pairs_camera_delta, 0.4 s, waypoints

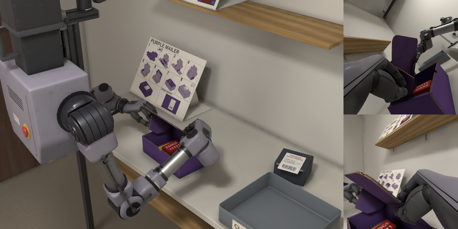R 58 65 1801, -48 14 86, 40 -84 36, 5, tips 12 27 124, 20 46 124, 5 48 125, -11 47 120, -28 48 109. L -85 41 1939, 67 74 3, -58 50 64, 2, tips 15 -38 125, 21 -55 125, 5 -56 125, -12 -56 122, -30 -57 109. Base. Camera 1872, -2 -87 -50

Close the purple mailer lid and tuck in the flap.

R: position x=-6 y=+12 z=+2 rotation rx=+1.7 ry=+1.1 rz=-3.9 grip=-5 thumb thumb_x=+0 thumb_y=+24 thumb_z=-8 index index_x=-1 index_y=-10 index_z=-4 middle middle_x=+0 middle_y=-13 middle_z=-8 ring ring_x=+0 ring_y=-1 ring_z=+0 little little_x=+0 little_y=+0 little_z=+0 | L: position x=-1 y=+7 z=+3 rotation rx=+0.3 ry=-0.5 rz=+0.4 grip=+2 thumb thumb_x=+0 thumb_y=+0 thumb_z=+0 index index_x=+0 index_y=-4 index_z=+2 middle middle_x=+0 middle_y=+0 middle_z=+0 ring ring_x=+0 ring_y=+0 ring_z=+0 little little_x=+0 little_y=+0 little_z=+0 | base forward=+0 left=+0 turn_left=+0.0
